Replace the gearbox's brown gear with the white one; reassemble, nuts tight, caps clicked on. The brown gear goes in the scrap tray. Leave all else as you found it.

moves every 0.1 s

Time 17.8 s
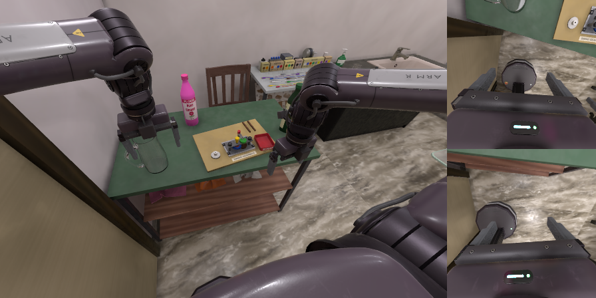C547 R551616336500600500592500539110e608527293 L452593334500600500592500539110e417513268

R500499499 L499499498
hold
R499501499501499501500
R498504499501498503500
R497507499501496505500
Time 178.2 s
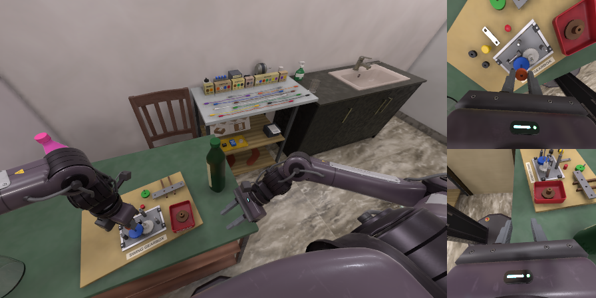C547 R501645303429564471462500592040e612580285 L425643299500600500595500470025e380547247

L500505499
L500503499
L500501499
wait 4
L499500498
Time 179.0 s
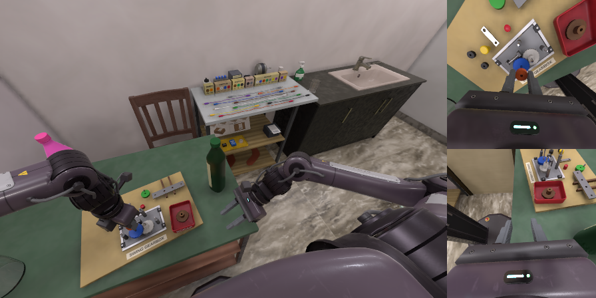C547 R501645303429564471462500592040e612580285 L425644299500600500595500470025e380548248

hold
hold
hold
L500501499
L500502499
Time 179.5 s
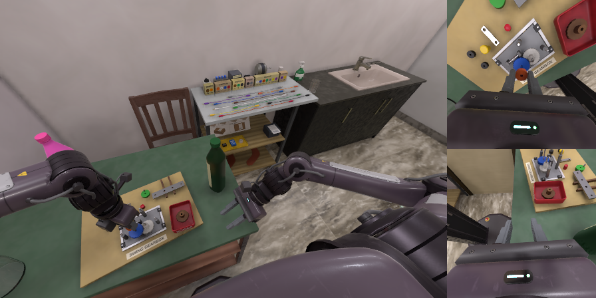C547 R501645303429564471462500592040e612580285 L425645299500600500595500470025e380548247

L500503499
L500503499
L500503499
L500503499
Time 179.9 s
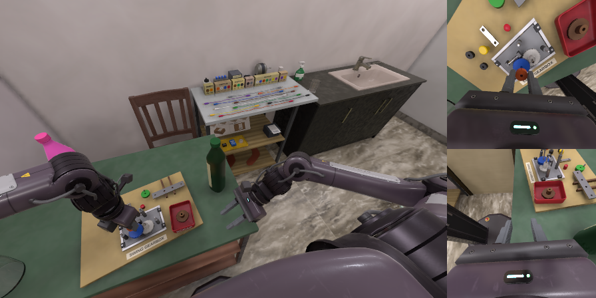C547 R501645303429564471462500592040e612580285 L425646299500600500595500470025e380549248

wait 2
L499500499
hold
L500501498
L500507498
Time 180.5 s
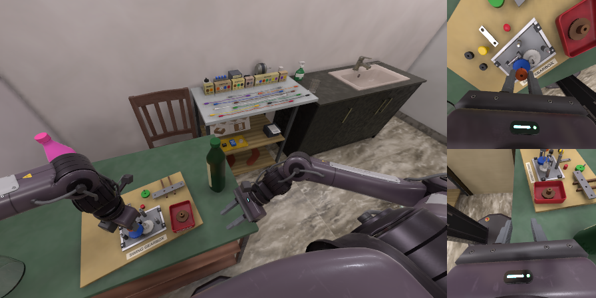C547 R501645303429564471462500592040e612580285 L425647299500600500595500470025e380550248

L500513499
L500514499
L500512499
L499510499
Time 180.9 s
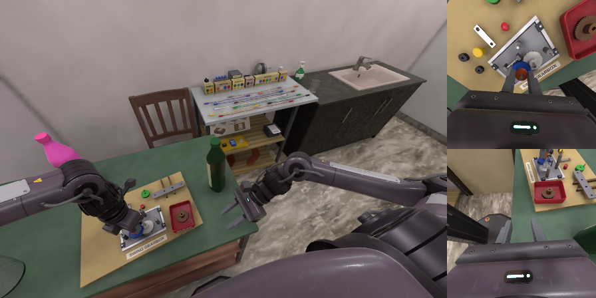C547 R501645303429564471462500592040e612580285 L425653299500600500595500470025e381553249

L500507499
L500503499
hold
hold
L500500499500500500512
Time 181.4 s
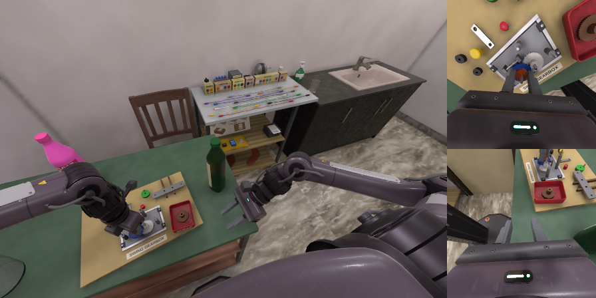C547 R501645303429564471462500592040e612580285 L425655299500600500595500470025e381554249

hold
hold
hold
L500498499501500500503
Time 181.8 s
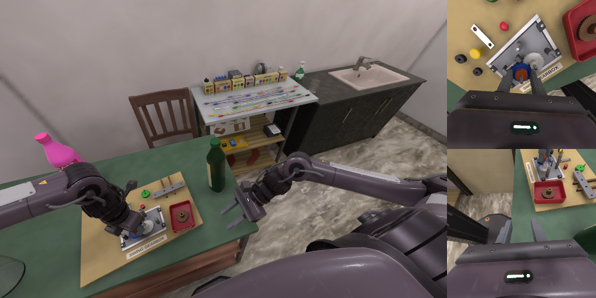C547 R501645303429564471462500592040e612580285 L425655299500600500595500470040e381554249

L501491500501501500500
L502482504500503500500
L506471515500509500500e507483511
L512464526500515500500e516473522
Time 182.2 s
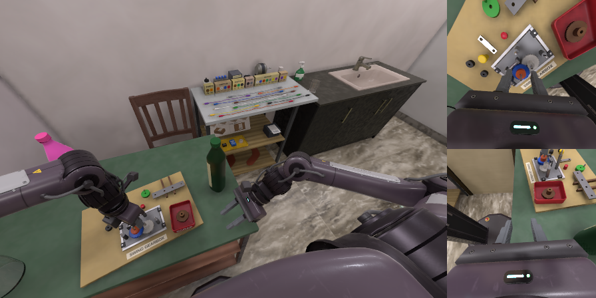C547 R501645303429564471462500592040e613580286 L427645304500600501592500461040e382549251

L517471538500520500500e525474532
L520485546500524500500e533483538
L522500549500525500500
L521511548500525500500
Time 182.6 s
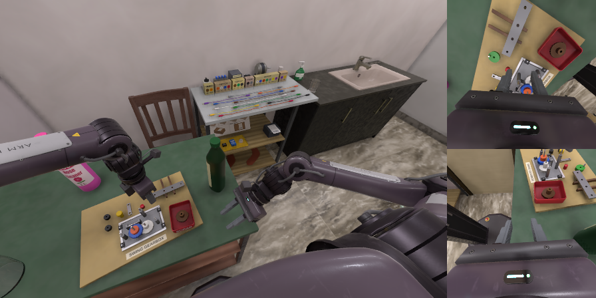C547 R501645303429564471462500592040e612580285 L436641324500600500572500431040e395542266

L519523544500525500500
L517531538501523500500
L512529527501517500500
L507523516501511500500
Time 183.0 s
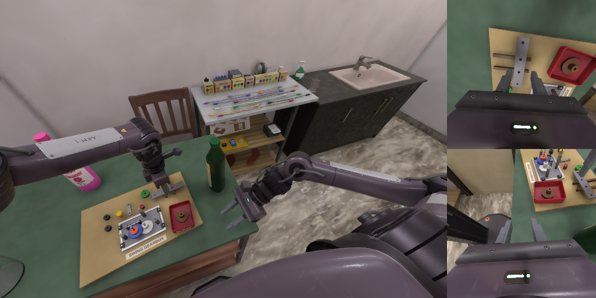C547 R501645303429564471462500592040e612580285 L443653339500600499548499412040e412549278

L502516506501505500500
L499509500
L499504499
hold
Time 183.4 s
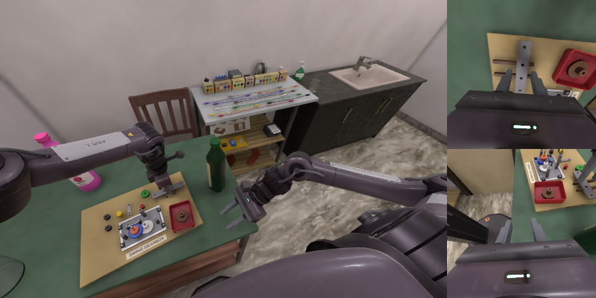C547 R501645303429564471462500592040e612580285 L443657340500600500546500411040e415552280

hold
hold
L499503497
L499508497
L500509498
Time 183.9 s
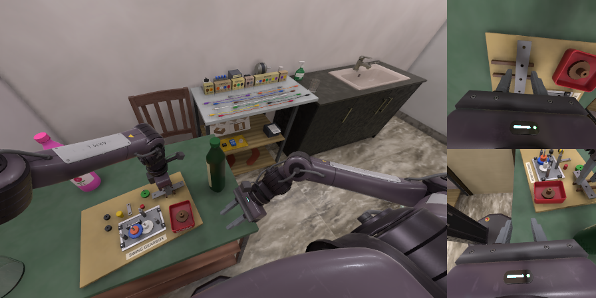C547 R501645303429564471462500592040e612580285 L443659340500600500546500411040e415553280

L500506499500500500477
hold
hold
hold
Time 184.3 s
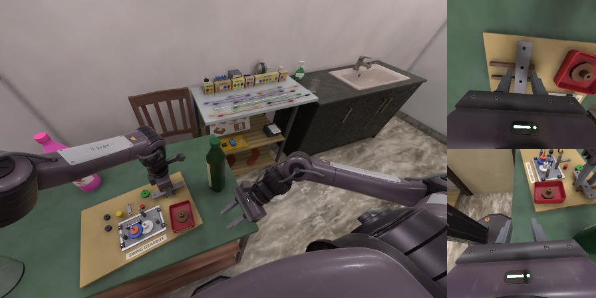C547 R501645303429564471462500592040e612580285 L443660340500600500546500411032e416555280

hold
hold
L499498498
L498491493
L496482487
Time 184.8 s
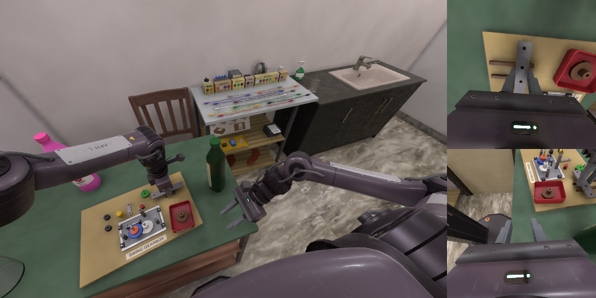C547 R501645303429564471462500592040e612580285 L443659339500600500546500411025e415553279

L491469477
L487461466
L485464459
L484473455
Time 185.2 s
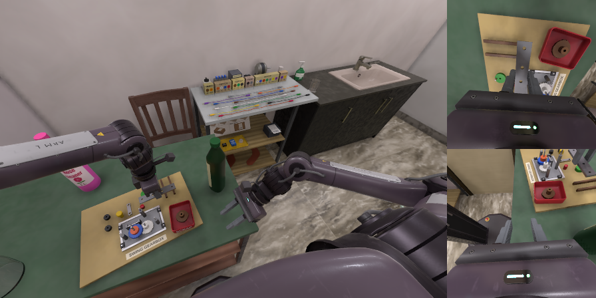C547 R501645303429564471462500592040e612580285 L438645326500600501546501411025e400543270

L483486454e470486470
L484495456e473493471
L486500460e477497473
L488501466
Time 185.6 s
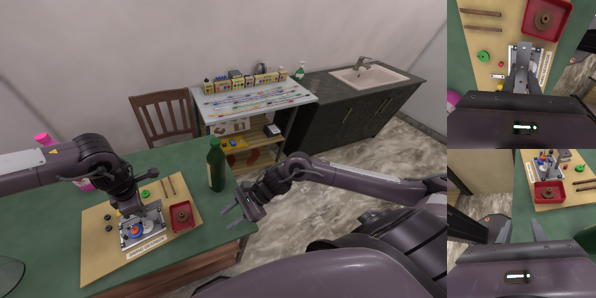C547 R501645303429564471462500592040e612580285 L431641308500600500546500411025e388540257

L492502476
L495503486
L498506493
L499508497
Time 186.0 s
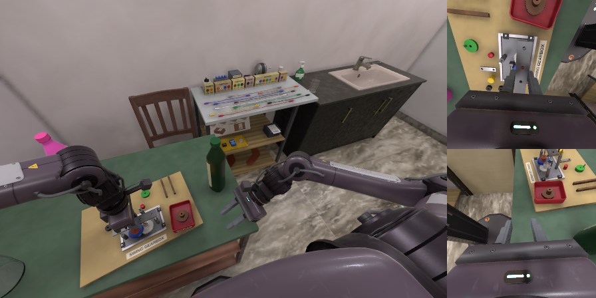C547 R501645303429564471462500592040e612580286 L429643301500600500546500411025e384540252

L500507499
L500504499
hold
hold
hold
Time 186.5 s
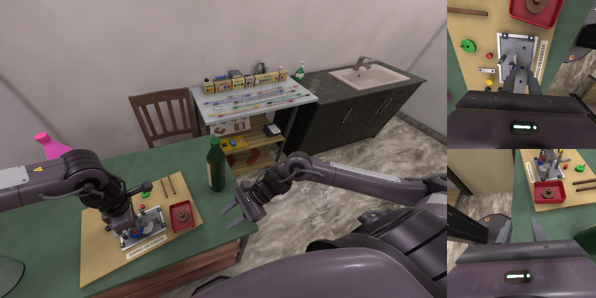C547 R501645303429564471462500592040e612580285 L429645301500600500546500411025e384542253

L500500499500499500500
L499502499
L499503499
L499503499
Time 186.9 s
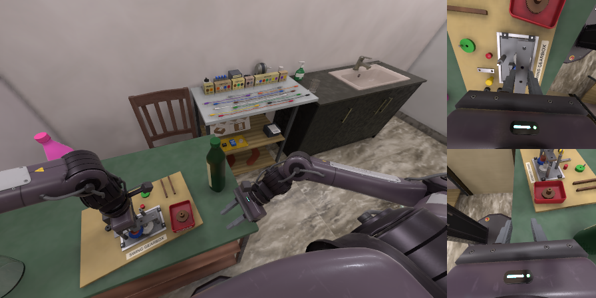C547 R501645303429564471462500592040e612580285 L428646301500600500547500412025e384542253

L500503499
L500503499
L500502499
hold
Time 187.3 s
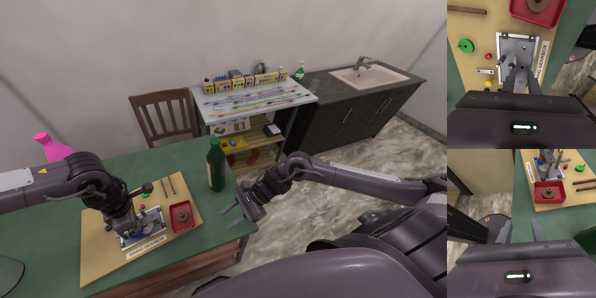C547 R501645303429564471462500592040e612580285 L428648301500600500547500412025e384543253

hold
L500506499
L500512499
L499513499
